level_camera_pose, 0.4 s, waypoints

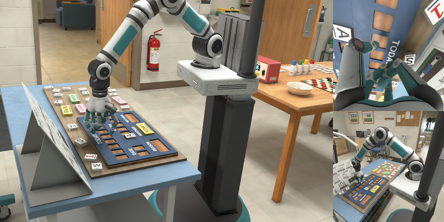R -226 613 1282, 1 100 0, -98 1 21, 50, tips 0 -47 147, -20 7 93, 15 21 146, -16 21 146, 13 4 122. Base. Camera 684, 3 37 93, 100 -7 0
R444653571501600500402501521050t500500500i500500500m500500500r500500500l500500500 B500500500

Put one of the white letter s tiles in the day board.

R427655567500600500420500560050m500501500l501501498
